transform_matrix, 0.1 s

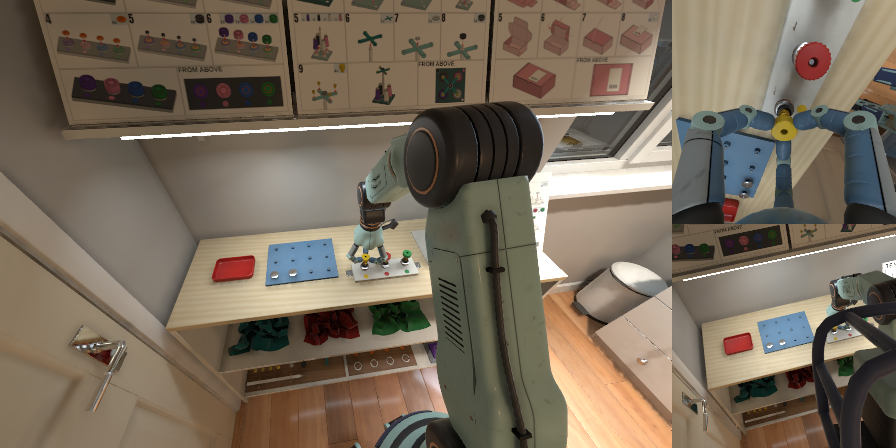R 457 -122 68, 0 0 -100, -88 47 0, 24, tips 0 -20 132, 17 10 132, -18 10 133. Base. Head -25 42. Camera 47 175 666, 67 -31 -67, -42 -91 0
matrix: -0.474 -0.881 0.002 0.457 -0.881 0.474 -0.003 -0.122 0.002 -0.003 -1.000 0.068; gripper: 0.024; thumb: 0.000 -0.020 0.132; index: 0.017 0.010 0.132; middle: -0.018 0.010 0.133
base: 0.000 0.000 0.000
head: -0.435 0.732

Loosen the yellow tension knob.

gripper: 0.030; thumb: 0.000 -0.024 0.132; index: 0.021 0.011 0.132; middle: -0.019 0.011 0.133
